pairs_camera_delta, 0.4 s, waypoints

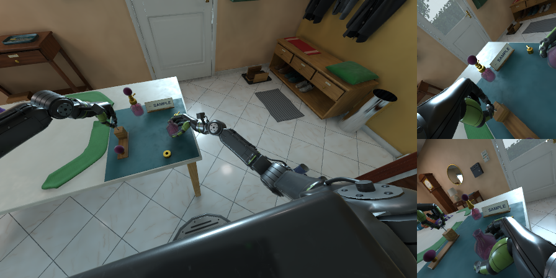R -171 -49 683, -88 44 18, -31 -81 50, 65, tips 15 6 125, 21 86 126, 4 86 125, -12 87 122, -28 85 109. L -410 -69 621, 0 57 82, -7 82 -57, 1, tips 15 -34 124, 16 -57 126, 6 -44 71, -9 -40 63, -21 -39 57. Base. Camera 569, 0 -58 -81

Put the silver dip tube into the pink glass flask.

R: position x=+1 y=+0 z=+0 rotation rx=+0.1 ry=+0.2 rz=+0.5 grip=-30 thumb thumb_x=+0 thumb_y=+4 thumb_z=+0 index index_x=+0 index_y=-12 index_z=+0 middle middle_x=+0 middle_y=-6 middle_z=+0 ring ring_x=+0 ring_y=-13 ring_z=+0 little little_x=+0 little_y=-12 little_z=+0 | L: position x=+19 y=-45 z=-61 rotation rx=+0.1 ry=-0.4 rz=-0.3 grip=-1 thumb thumb_x=+1 thumb_y=-7 thumb_z=-2 index index_x=+1 index_y=+7 index_z=-2 middle middle_x=+0 middle_y=+0 middle_z=-5 ring ring_x=-1 ring_y=+0 ring_z=-4 little little_x=+0 little_y=+0 little_z=-3 | base forward=+0 left=+0 turn_left=+0.0
